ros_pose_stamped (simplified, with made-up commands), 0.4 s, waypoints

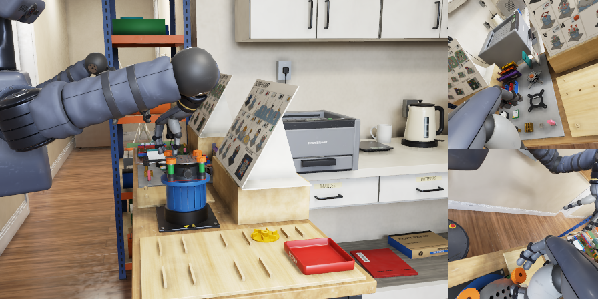R 452 -28 195, -1 2 -100, -36 93 2, 31, tips 15 24 124, 24 69 125, 7 70 125, -10 40 65, -22 39 60. L 472 305 240, 0 0 -100, -100 0 0, 96, tips 15 12 123, 21 -106 124, 4 -106 125, -13 -107 122, -28 -104 102. Base. Camera -62 -1149 446, 52 83 -20, 85 -53 -1
right_pose: {position: {x: 0.4522, y: -0.0283, z: 0.1953}, orientation: {x: 0.185, y: -0.983, z: -0.012, w: 0.005}}
right_gripper: {position: 0.0305}
right_thumb: {thumb_x: 0.0153, thumb_y: 0.0238, thumb_z: 0.1243}
right_index: {index_x: 0.0240, index_y: 0.0692, index_z: 0.1253}
right_middle: {middle_x: 0.0068, middle_y: 0.0695, middle_z: 0.1255}
right_ring: {ring_x: -0.0097, ring_y: 0.0403, ring_z: 0.0654}
right_little: {little_x: -0.0216, little_y: 0.0387, little_z: 0.0596}
left_pose: {position: {x: 0.4716, y: 0.3045, z: 0.2399}, orientation: {x: 0.707, y: -0.707, z: 0.000, w: 0.001}}
left_gripper: {position: 0.0960}
left_thumb: {thumb_x: 0.0151, thumb_y: 0.0120, thumb_z: 0.1231}
left_index: {index_x: 0.0211, index_y: -0.1057, index_z: 0.1242}
left_middle: {middle_x: 0.0040, middle_y: -0.1062, middle_z: 0.1253}
left_ring: {ring_x: -0.0125, ring_y: -0.1069, ring_z: 0.1215}
left_little: {little_x: -0.0281, little_y: -0.1044, little_z: 0.1022}
base: {forward: 0.0000, left: 0.0000, turn_left: 0.000}

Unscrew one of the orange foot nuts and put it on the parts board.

right_pose: {position: {x: 0.4512, y: -0.0277, z: 0.1957}, orientation: {x: -0.143, y: -0.989, z: -0.020, w: -0.004}}
right_gripper: {position: 0.0310}
right_thumb: {thumb_x: 0.0151, thumb_y: 0.0240, thumb_z: 0.1243}
right_index: {index_x: 0.0240, index_y: 0.0684, index_z: 0.1252}
right_middle: {middle_x: 0.0068, middle_y: 0.0696, middle_z: 0.1255}
right_ring: {ring_x: -0.0097, ring_y: 0.0404, ring_z: 0.0660}
right_little: {little_x: -0.0214, little_y: 0.0386, little_z: 0.0597}
left_pose: {position: {x: 0.4713, y: 0.3051, z: 0.2398}, orientation: {x: 0.707, y: -0.707, z: 0.000, w: 0.000}}
